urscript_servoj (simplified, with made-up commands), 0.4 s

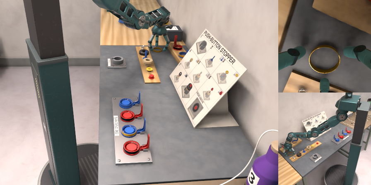R joints -24 48 44 28 -62 132, 601 283 823, 0 0 -100, -43 -90 0, 74, tips 0 -45 152, 39 23 152, -39 23 152. Torso joints 653. Base. Camera -290 -1005 1486, 43 72 -54, 87 -49 5
servoj([-0.4201, 0.8317, 0.7597, 0.4912, -1.0826, 2.3110])
rq_move(128)
set_thumb([0.000, -0.045, 0.152])
set_index([0.039, 0.023, 0.152])
set_middle([-0.039, 0.023, 0.152])
set_torso([0.653])
set_base([0.000, 0.000, 0.0000])

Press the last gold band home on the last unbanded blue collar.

servoj([-0.4202, 0.8364, 0.7184, 0.5014, -1.0484, 2.2904])
rq_move(138)
set_thumb([0.000, -0.043, 0.152])
set_index([0.036, 0.021, 0.152])
set_middle([-0.036, 0.021, 0.152])
set_base([0.000, 0.000, -0.0003])
